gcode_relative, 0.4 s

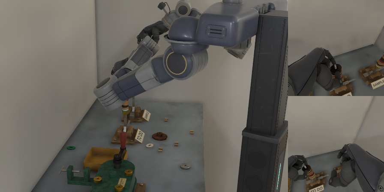R 506 -259 387, 11 49 -86, 97 -23 0, 24, tips 16 20 107, 17 74 107, 7 44 74, -10 40 66, -21 39 59. L 524 -129 271, 20 -46 -87, -91 -40 0, 13, tips 17 -27 107, 17 -65 108, 6 -45 63, -11 -43 56, -22 -42 51. Base. Camera -387 1197 782, 49 -80 -34, -85 -53 1

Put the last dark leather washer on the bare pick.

T1 G91 G1 X0.0 Y0.0 Z0.0 A0.0 B0.0 C0.0 S23.9
T2 G91 G1 X-0.5 Y0.4 Z-10.2 A0.0 B0.0 C0.0 S0.0
